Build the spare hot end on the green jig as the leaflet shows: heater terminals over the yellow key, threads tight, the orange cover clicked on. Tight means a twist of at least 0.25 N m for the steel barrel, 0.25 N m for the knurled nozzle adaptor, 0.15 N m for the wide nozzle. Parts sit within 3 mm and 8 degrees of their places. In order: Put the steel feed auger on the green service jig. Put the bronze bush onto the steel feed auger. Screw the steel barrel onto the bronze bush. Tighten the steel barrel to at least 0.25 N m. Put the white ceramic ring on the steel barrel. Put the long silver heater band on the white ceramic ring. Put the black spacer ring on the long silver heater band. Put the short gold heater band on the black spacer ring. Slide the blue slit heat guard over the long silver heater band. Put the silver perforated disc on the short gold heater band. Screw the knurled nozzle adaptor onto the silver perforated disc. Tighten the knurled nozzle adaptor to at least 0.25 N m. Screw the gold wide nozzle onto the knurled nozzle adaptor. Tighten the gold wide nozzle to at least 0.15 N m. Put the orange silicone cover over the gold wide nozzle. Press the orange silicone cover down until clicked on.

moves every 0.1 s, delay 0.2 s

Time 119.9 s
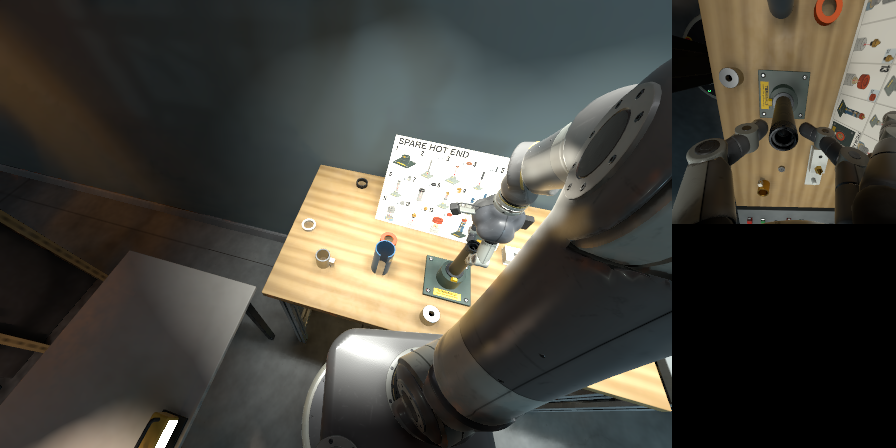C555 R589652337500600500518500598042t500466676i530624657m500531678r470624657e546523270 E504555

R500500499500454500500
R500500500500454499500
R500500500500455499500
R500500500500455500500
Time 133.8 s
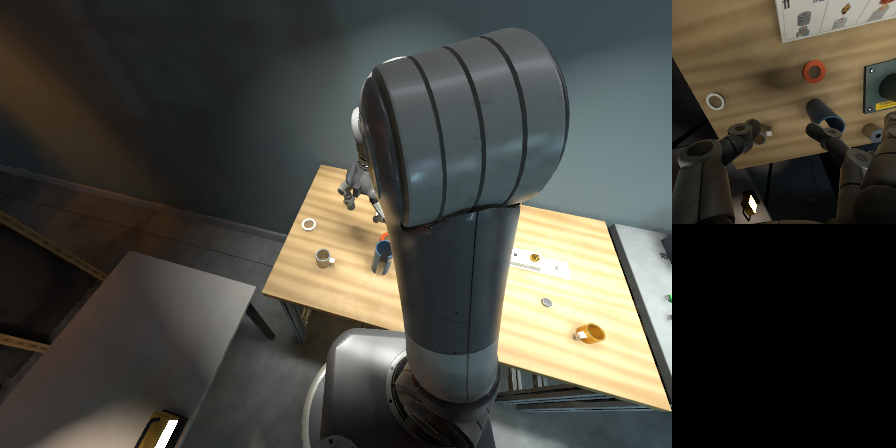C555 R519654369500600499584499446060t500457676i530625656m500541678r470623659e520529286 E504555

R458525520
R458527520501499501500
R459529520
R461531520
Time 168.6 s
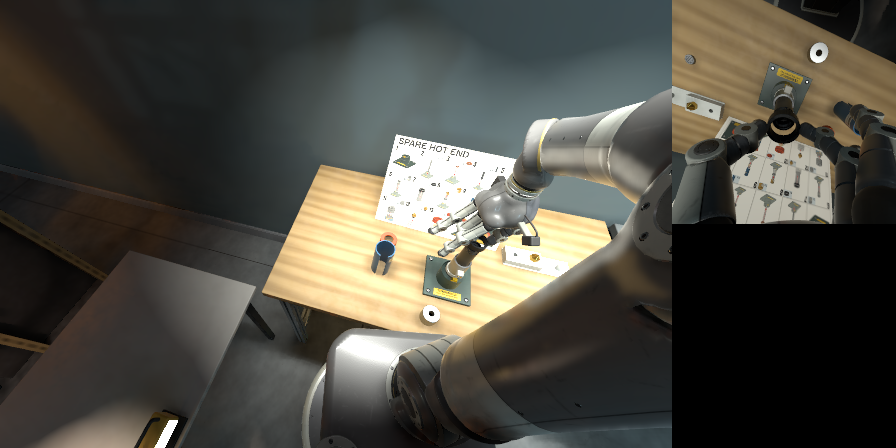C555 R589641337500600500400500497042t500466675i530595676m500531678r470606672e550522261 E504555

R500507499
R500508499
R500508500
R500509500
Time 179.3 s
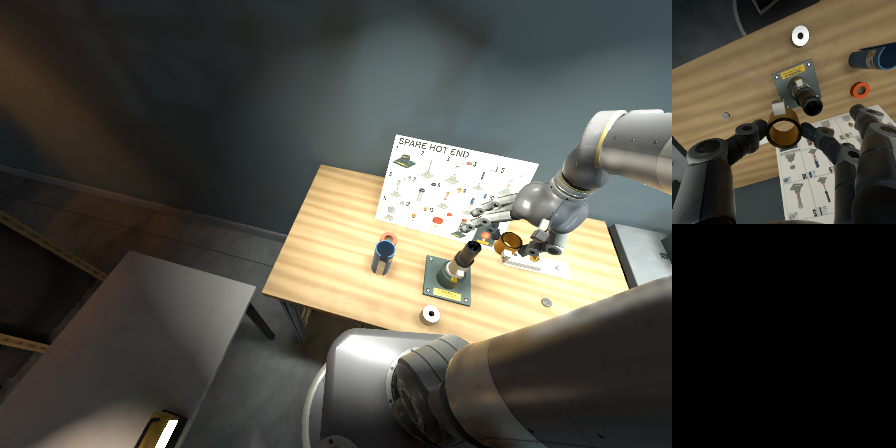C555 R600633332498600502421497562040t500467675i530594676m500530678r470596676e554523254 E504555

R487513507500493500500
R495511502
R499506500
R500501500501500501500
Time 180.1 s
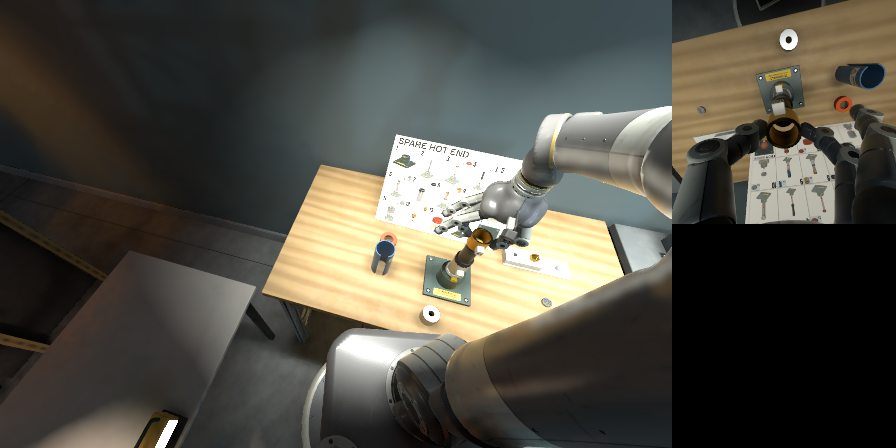C555 R589638336498600502414497551040t500467675i530594676m500530678r470596676e553523256 E504555

R500507501496499499500
R500508502
R500508500499500500500
R501512499
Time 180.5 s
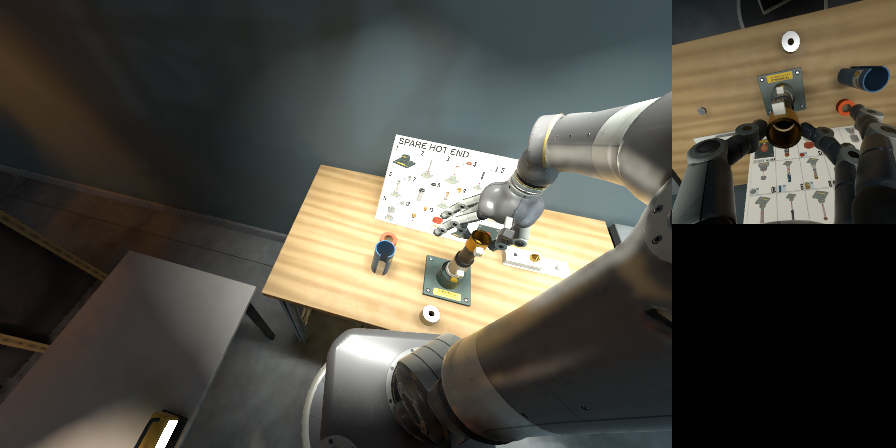C555 R589640337498600499413499550040t500467675i530594676m500530678r470596676e551522260 E504555

R501517500
R500523500
R499527499
R500522500
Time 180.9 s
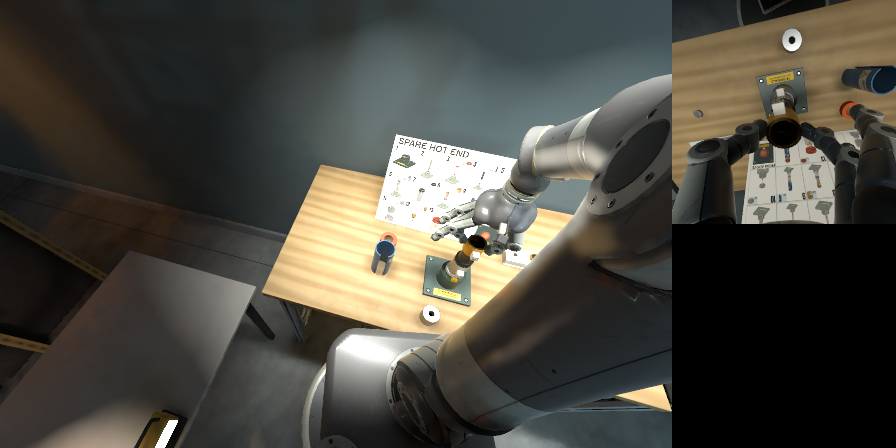C555 R590647337498600498413499550040t500467675i530594676m500530678r470596676e548523267 E504555

R500514500
R500506500
hold
R500500500
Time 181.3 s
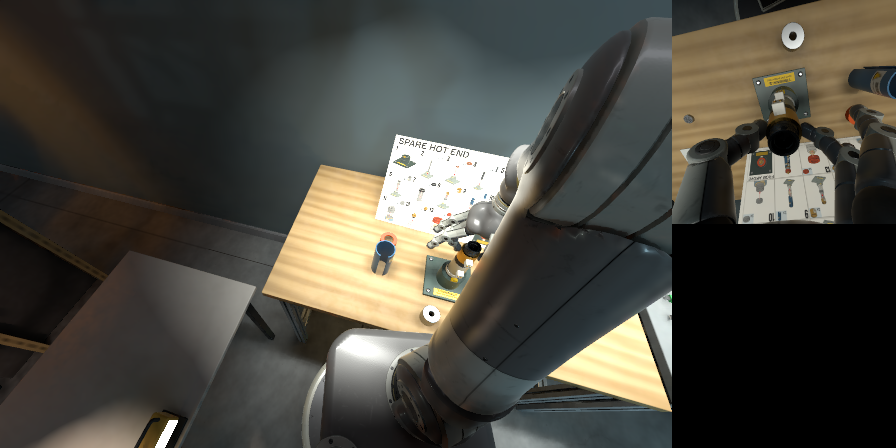C555 R589655336498600498413499550040t500467675i530594676m500530678r470596676e544524277 E504555

hold
Rt500508498m500487497
R500501500t500503499m500495499
Rt500499500m500501500
Rt500498500m500502500
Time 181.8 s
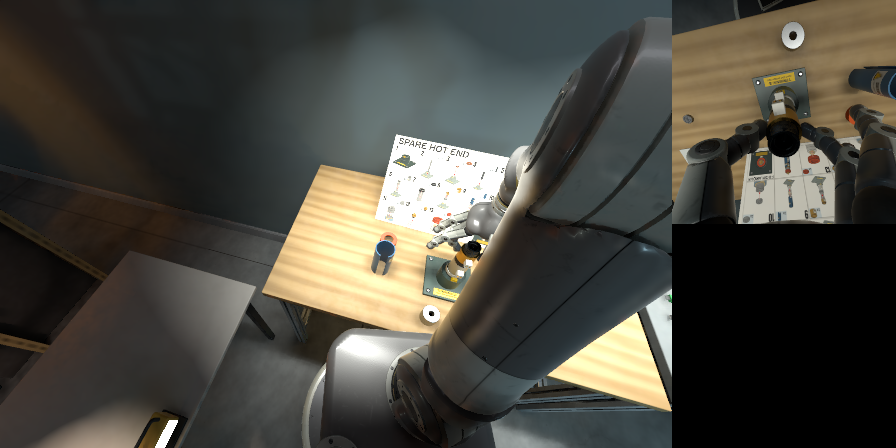C555 R589655337498600498413499550040t500467675i530594676m500530678r470596676e544524277 E504555

R500500500t500497500m500503500
Rt500496500m500504500
Rt500489500i500514493m500510500r500514492
Ri500520489m500509500r500517490
Ri500522486m500507500r500516490
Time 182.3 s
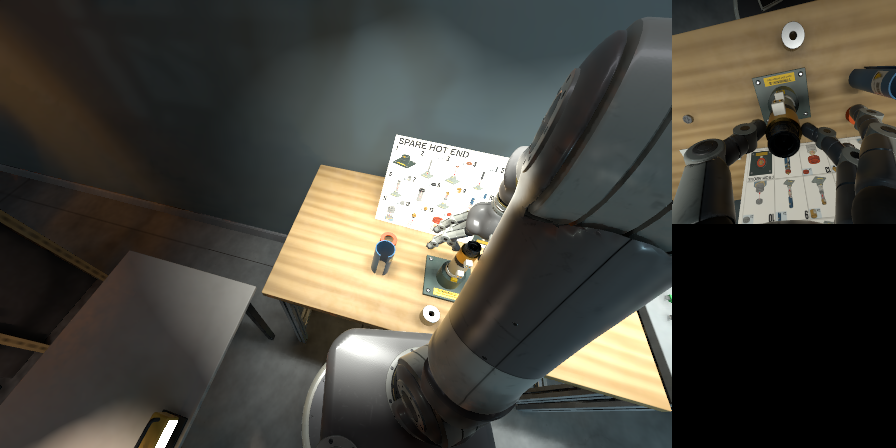C555 R589656337498600498413499550046t500464675i530594676m500533678r470596676e544524277 E504555

Ri500516489r500516489
R500495500t500497500i500511492m500503500r500513490
R500486500i500506495
R500474499r500503497
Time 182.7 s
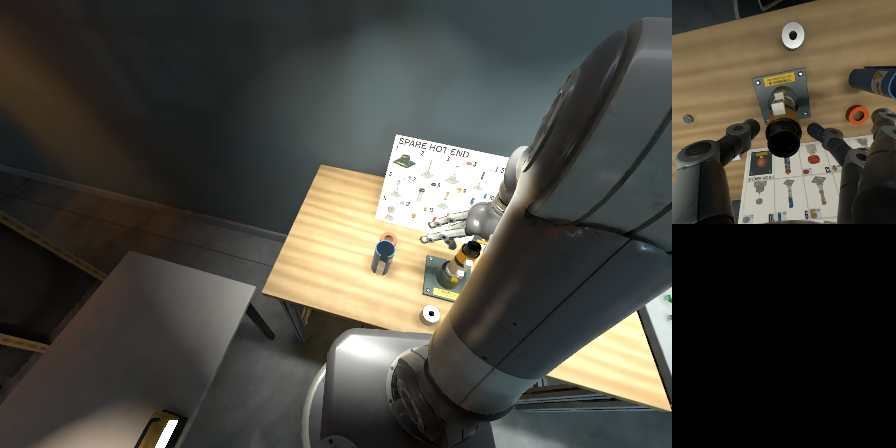C555 R589656337498600498413499550065t500455675i530616664m500543678r470613666e544524277 E504555

R498461500500499500500i500502498r500505496
R488461502500497500500i500503497
R470473506500495500500r500503497
R455489510500495500500i500504496
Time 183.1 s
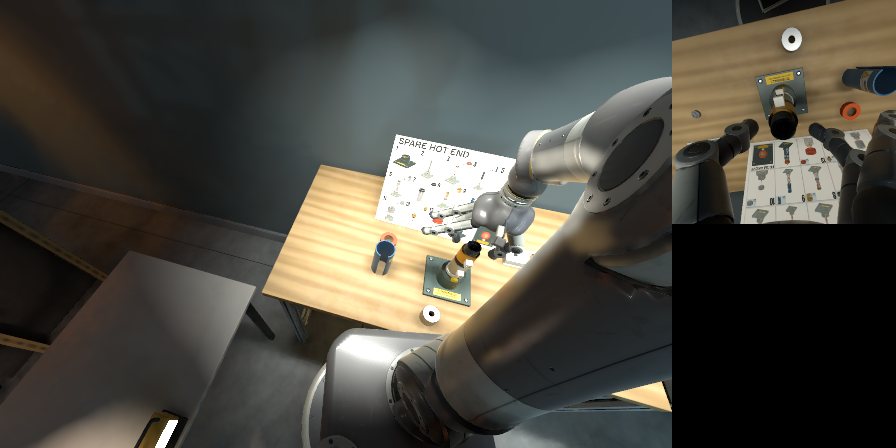C555 R589644337498600499413499549069t500453675i530622660m500545678r470622660e549522265 E504555

R449503511500494500500
R450513510500494501500
R452519510500494501500
R454523510501494501500
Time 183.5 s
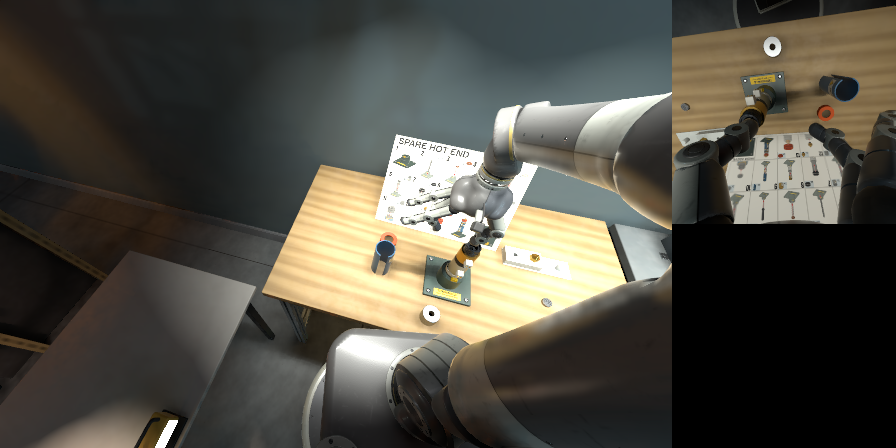C555 R572638340499600500409499542069t500453675i530622660m500545678r470624657e553523256 E504555

R455526509501494501500
R458529508501494501500
R462532508501494501500
R471530506501495502500
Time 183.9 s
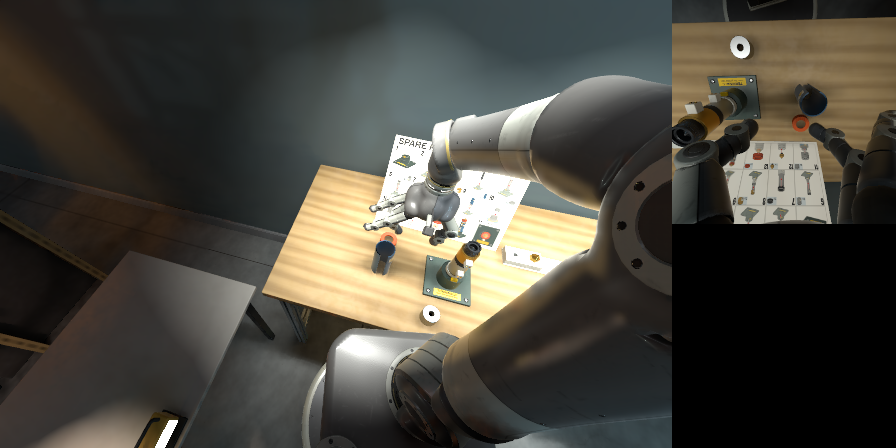C555 R551648345499600499406499534069t500453675i530622660m500545678r470625657e547522264 E504555

R483524503501496502500
R494516501
R499507500
hold
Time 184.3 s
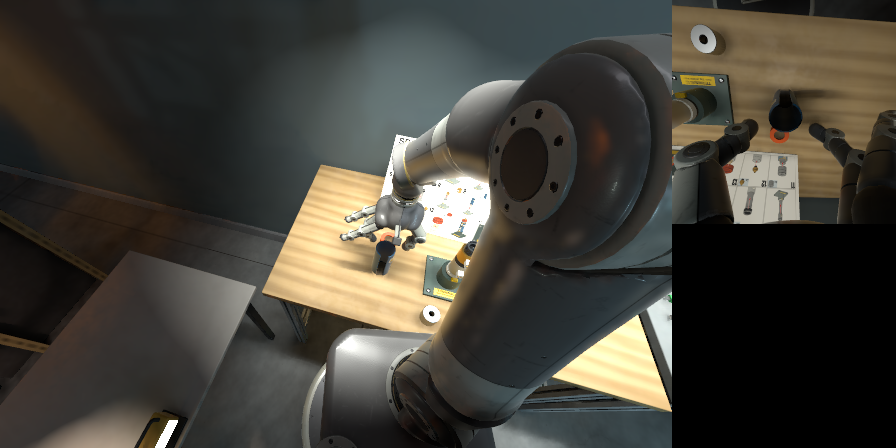C555 R539660347498600499404499527069t500453675i530622660m500545678r470625657e537524275 E504555

R500500500501500500500
hold
R500500500
R500503500e495501502
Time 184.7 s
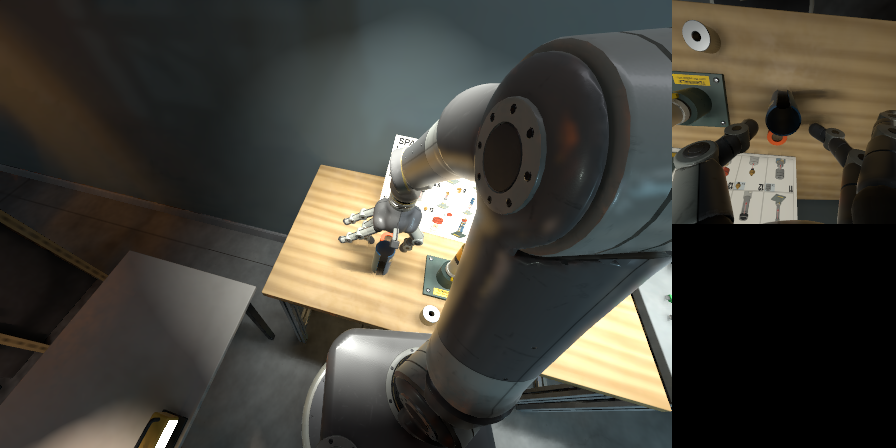C555 R538663347498600501403498526069t500453675i530622660m500545678r470625657e536524277 E504555

R501510500e490503509
R500517500
R501522501
R501520501
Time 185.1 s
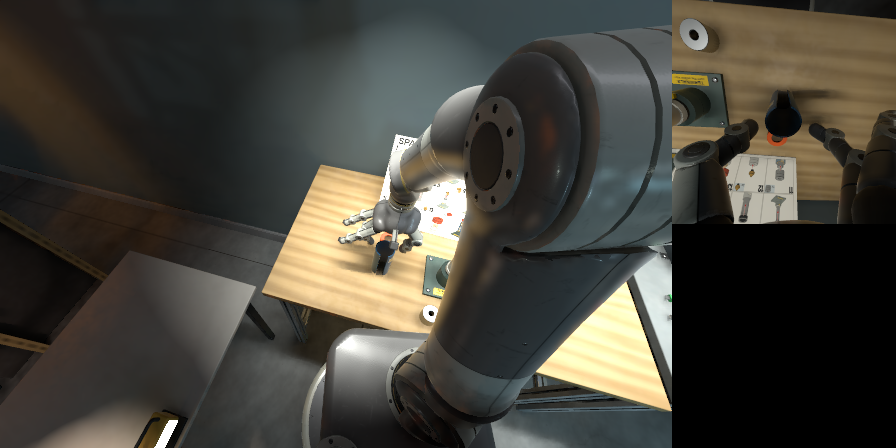C555 R537665348498600501403498526069t500453675i530622660m500545678r470625657e534525278 E504555

R500515500
R500508500
R500503500
hold
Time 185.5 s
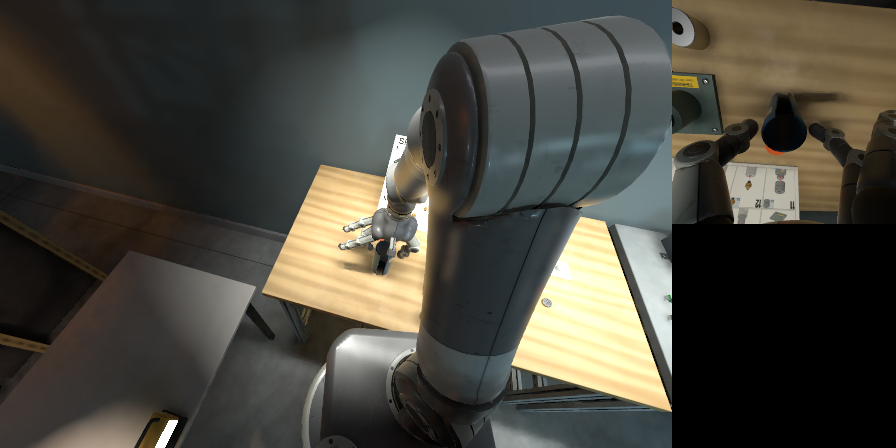C555 R538673348498600500403498526069t500453675i530622660m500545678r470625657e529527286 E504555

R500500500500499500500
hold
hold
Rt500505500i500503497m500495500
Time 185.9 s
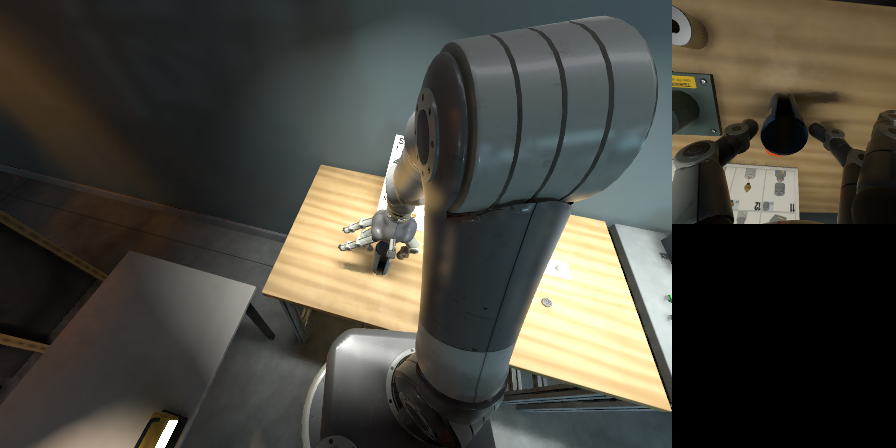C555 R538674348498600501403498525069t500453675i530622660m500545678r470625657e529527287 E504555

hold
R500501500m500495500
Rt500505500m500495500
R500501499500501501500m500495500
